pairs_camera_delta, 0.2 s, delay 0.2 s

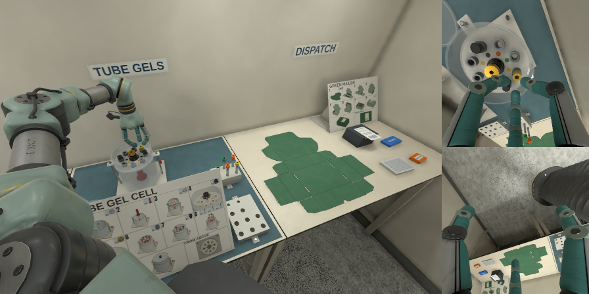R 541 217 59, 0 76 65, -84 -35 41, 142, tips 0 -82 147, 71 41 147, -71 41 147. L -350 -23 785, 0 76 65, -33 -61 72, 21, tips 0 18 146, 18 -10 147, -15 -8 146. Base. Head 33 40. Camera 1549, 0 -76 -65

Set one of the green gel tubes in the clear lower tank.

R: position x=+0 y=+0 z=+0 rotation rx=+0.0 ry=+0.0 rz=+0.0 | L: position x=+86 y=+4 z=-21 rotation rx=+0.0 ry=-1.2 rz=-1.0 grip=+2 thumb thumb_x=+0 thumb_y=+1 thumb_z=+1 index index_x=+0 index_y=+0 index_z=-1 middle middle_x=-2 middle_y=-2 middle_z=+0 | base forward=+0 left=+0 turn_left=+0.0
